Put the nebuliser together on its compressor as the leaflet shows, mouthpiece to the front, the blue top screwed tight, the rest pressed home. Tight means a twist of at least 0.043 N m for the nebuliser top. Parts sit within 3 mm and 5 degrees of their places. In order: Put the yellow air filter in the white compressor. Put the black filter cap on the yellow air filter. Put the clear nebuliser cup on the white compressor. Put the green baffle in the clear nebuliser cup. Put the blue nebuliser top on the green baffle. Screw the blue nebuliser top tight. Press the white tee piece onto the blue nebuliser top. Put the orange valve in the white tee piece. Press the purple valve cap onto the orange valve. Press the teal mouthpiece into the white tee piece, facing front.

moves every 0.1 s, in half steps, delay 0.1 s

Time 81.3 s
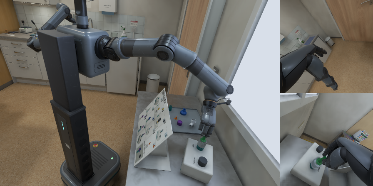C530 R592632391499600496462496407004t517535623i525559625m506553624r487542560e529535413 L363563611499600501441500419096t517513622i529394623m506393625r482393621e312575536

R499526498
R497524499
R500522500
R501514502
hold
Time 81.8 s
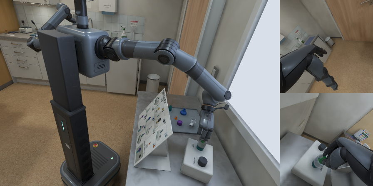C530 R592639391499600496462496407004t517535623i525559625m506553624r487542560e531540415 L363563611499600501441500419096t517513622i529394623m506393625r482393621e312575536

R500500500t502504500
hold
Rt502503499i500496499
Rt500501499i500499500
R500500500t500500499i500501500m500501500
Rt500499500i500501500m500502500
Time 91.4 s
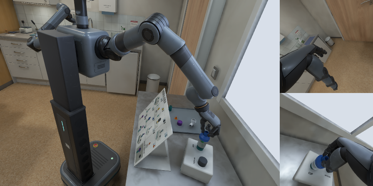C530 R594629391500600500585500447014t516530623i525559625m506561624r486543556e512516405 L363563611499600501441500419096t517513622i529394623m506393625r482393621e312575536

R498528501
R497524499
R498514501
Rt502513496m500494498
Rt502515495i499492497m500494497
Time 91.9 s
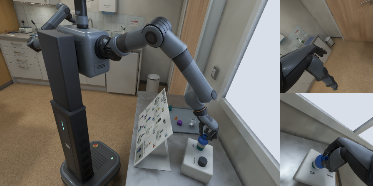C530 R593634391500600500585500448013t516530623i525559625m506561624r486543556e516519406 L363563611500600501441500419096t517513622i529394623m506393625r482393621e312575536

Rt502517495i499491497m500492497
R500504500501504502500
R500504500500528500500t502515495i499492497m500493497
R502504499500554500500t502514496
R501504497500578500500i499493498m500494498
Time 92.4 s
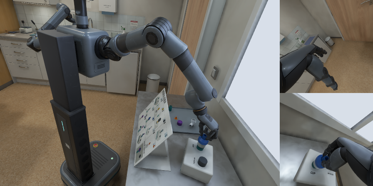C530 R593634391500600500577500436013t516530623i525559625m506560624r486543556e516520406 L363563611500600501441500419096t517513622i529394623m506393625r482393621e312575536

R501504497500596500500t502514496
R501504497497604499500t502513496m500495498
R501502497497606499500
R499502498500606500500t502513497
R499502498500604500500i500494498
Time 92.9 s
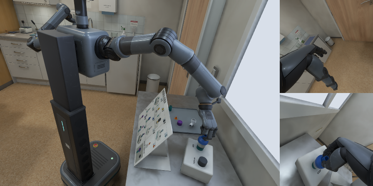C530 R593634390500600499496499400013t516530623i525559625m506560624r486543556e525529411 L363563611500600500441500419096t517513622i529394623m506393625r482393621e312575536

R499502498500592500500
R498502501500574500500
R499502503500544500500
hold
hold
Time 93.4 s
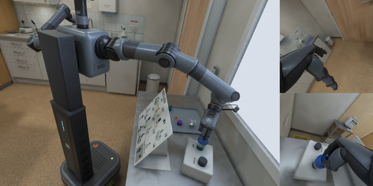C530 R593635390499600500436499423013t516530623i525559625m506561624r486543556e532544417 L363563611500600501441500419096t517513622i529394623m506393625r482393621e312575536

R500500500t502509497i500495498m500496498
R500500500500500500500t500503499i500498499m500499499
Rt500499500i500501500m500501500
R500500500500496500500t500499500i500501500m500501500
R500500500500474500500t500498500i500502500m500502500
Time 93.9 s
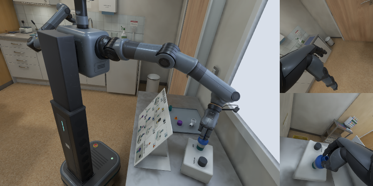C530 R593635390499600499436499423016t516528623i525560625m506562624r486543556e532544417 L363563611499600501441500419096t517513622i529394623m506393625r482393621e312575536

R500500500502448499500t500498500i500502500m500503500
R503500501503422501500t500495500i501507500m500506500r500499502
R501498502501404502500t500495500i501509500m500507500r500499505
R499498503500398500500t501497500r500499505
R499498503500396500500t501500500r500499505
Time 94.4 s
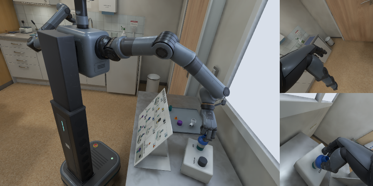C530 R594635390500600500497500400029t516523623i525568625m506569624r487542559e527532412 L363563611499600501441500419096t517513622i529394623m506393625r482393621e312575536

R499500504501396502500i500501500r500499505e460454476
R499502503501400502500t500504500i500497500m500498500r500498505
R499502503503412501500t500505500i500495500m500496500
R498500501503428501500i499495500
R500498500502458499500t500504500i499495500m500496500
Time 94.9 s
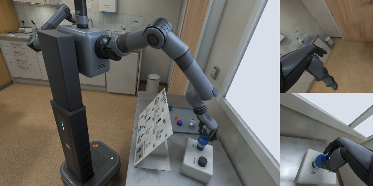C530 R593635391499600500578501438024t517527623i525567625m506568624r487540566e517520407 L363563611499600501441500419096t517513622i529394623m506393625r482393621e312575536

Rt500503500i499495500m500496500
R502500499500500500500t500503500i499494500m500496500
R502502499500506500500t500504500i499494500m500496500
R502502499500528500500t500499500i500499499m500496500
R501502497500554500500t500503499i500498499m500499500
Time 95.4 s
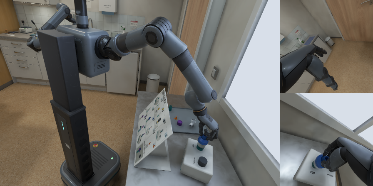C530 R593634391499600500583500444016t517529624i525561625m506563625r487540566e516519406 L363563611499600501441500419096t517513622i529394623m506393625r482393621e312575536

R503504497499578498500t501509497i500496498m500498498r500501498
R503502497497596499500t502514496i499493498m500496498r500500497
R501500497497604499500
R501500496499604498500r500500497
R501502496500604500500m500495498r500500497
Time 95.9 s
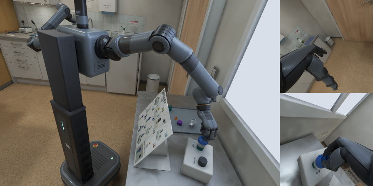C530 R593635391500600500515500401014t517531623i525560624m506562624r487540564e523526409 L363563612499600500441500419096t517513622i529394623m506393625r482393621e312575536

R499500496500602500500r500500497
R497500499499592498500r500500497
R497500499498574501500
R498500501500542500500r500501497
hold
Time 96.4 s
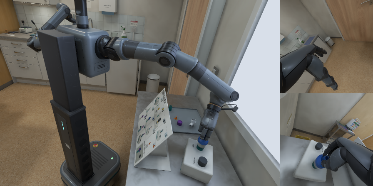C530 R593635390499600500437499422014t517531623i525560624m506562624r487540559e532542416 L364563611499600501441500419096t517513622i529394623m506393625r482393621e312575536

hold
Rr500501499
Rt501509498i500495499m500497499
R500500500t500503500i500498500m500499500
Rt500499500i500501500m500501500r500499501
Rt500499500m500501500
Rt500498500i500502500m500502500
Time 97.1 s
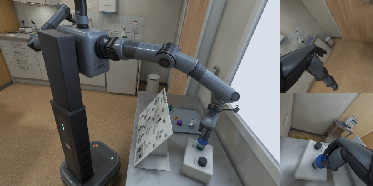C530 R593635390500600500436500423015t517529624i525560625m506562624r487542557e533544417 L363563611499600501441500419096t517513622i529394623m506393625r482393621e312575536

Rt500498500i500503500m500503500
Rt500494500i501508500m500506500r500500501
Rt500495500i501508500r500500505
Rt500497500r500499506
Ri500502500m500502500r500499506
Rr500500504
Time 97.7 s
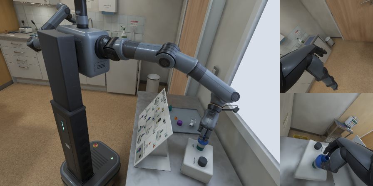C530 R593635390500600500436500423029t517523623i526570625m506569624r487540562e533544417 L363563611499600501441500419096t517513622i529394623m506393625r482393621e312575536

R500498500
R499498498500496500500
R500498500500474500500r500500501
R500498500501448502500
R500498500501422502500
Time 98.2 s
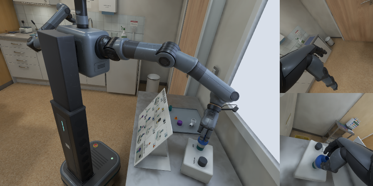C530 R593635390500600500443500418030t517523623i526570625m506570624r487540566e532541416 L364563611499600501441500419096t517513622i529394623m506393625r482393621e312575536

R501500502500404500500
R501500504500396500500
R501498502501398502500
R499500503501398502500e458454476
R499500503501400502500t500503500i500496500m500498500
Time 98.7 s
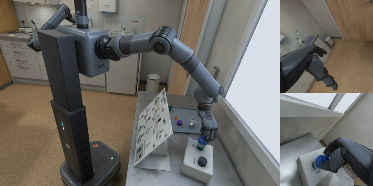C530 R594635391499600500527500404030t517523623i526570625m506570624r487540567e523526410 L363563611499600501441500419096t517513622i529394623m506393625r482393621e312575536

R499500504503410501500t500505500i499494500m500496500
R497500499502426499500i499494500m500496500
R500500500502458499500t500504500i499494500m500496500
R501500497500488500500t500504500i499494500m500496500
R502500499t500504500i499494499m500496500
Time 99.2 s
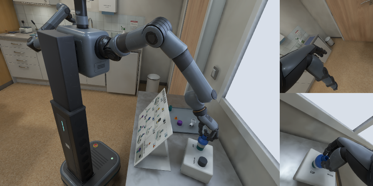C530 R593635391499600500585500447020t517528623i525563625m506566624r487540567e516519406 L363563611500600501441500419096t517513622i529394623m506393625r482393621e312575536

R500502500500506500500t500499500i500497499m500495500
R501502497502528499500i500499499m500495500
R501502497500554500500t500505499i500497500m500500499
R501502497499578498500t501511498i500495499m500499499r500500498
R501500497499596498500t502516496i499493498m500497498r500500497
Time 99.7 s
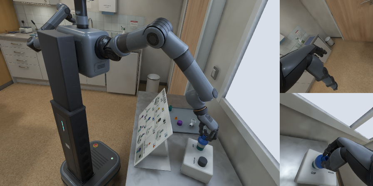C530 R593635391499600500572501431016t516528624i525560625m506561625r487540567e518520407 L363563611499600501441500419096t517513622i529394623m506393625r482393621e312575536

R501500497497604499500i499493497m500495498
R501502497498604501500i499492497m500494498r500500497
R501500496500604500500r500500497
R499500496499602498500r500500497
R497500499497590499500t502514496r500500497
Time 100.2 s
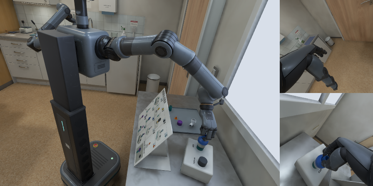C530 R593635390500600500485500401013t516530624i525559625m506562624r487540562e527533412 L363563611499600501441500419096t517513622i529394623m506393625r482393621e312575536

R497500499500574500500
R498500501500542500500r500501497
hold
Rt502512497i499493498m500496498
Rt502510497i499494498r500501499
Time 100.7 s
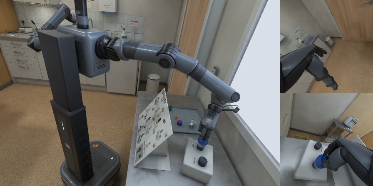C530 R593635390500600500435500424013t516530624i525559625m506562624r487541558e533544417 L364563611499600501441500419096t517513622i529394623m506393625r482393621e312575536

Rt501509498i500495499m500497499
Rt500503500i500498500m500499500
Rt499500500i500500499m500501500r500499501
R500500500t500499500i500501500m500501500
Rt500499500i500502500m500502500
Rt500498500i500502500m500503500
Rt500495500i501507500m500506500r500500501
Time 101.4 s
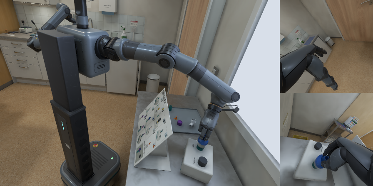C530 R593635390500600500436500423018t516528624i525562625m506564624r487541558e533544417 L363563611499600501441500419096t517513622i529394623m506393625r482393621e312575536

Rt500494499i501509499m500506500r500499504
Rt500497500i501507500r500499506
Rr500499506
Rr500500504
R500498500r500501503
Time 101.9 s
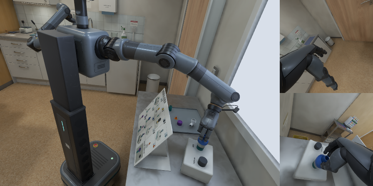C530 R593635390500600500436500423030t516523624i526570625m506570624r487540564e533544417 L363563611499600501441500419096t517513622i529394623m506393625r482393621e312575536

R500498500500496500500
R500498500500474500500r500500501
R500498500500448500500
R500498500501422502500
R500500500501404502500
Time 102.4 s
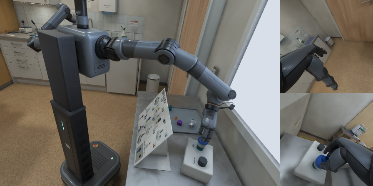C530 R594635390500600500460500408030t516523624i526571625m506570624r487540567e531539415 L364563611499600501441500419096t517513622i529394623m506393625r482393621e312575536

R501500502501398502500
R499500504503398501500
R499500504503396501500e458452476
R499500503501398502500t501504500i500496500m500497500
R499500503502412499500t501507500i499494500m500495500
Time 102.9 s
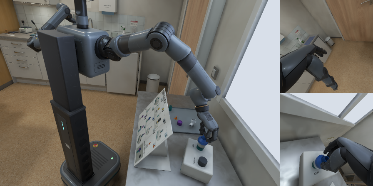C530 R594635391499600500555500416030t516524624i526570625m506570624r487540567e520523408 L363563611499600501441500419096t517513622i529394623m506393625r482393621e312575536

R497500499502428499500i499494500
R500500500500458500500t500506500i499494500m500495500
Rt500506500i499494500m500495500
Rt500500499i499494499m500495500
R501500497502506499500i499493500m500501500
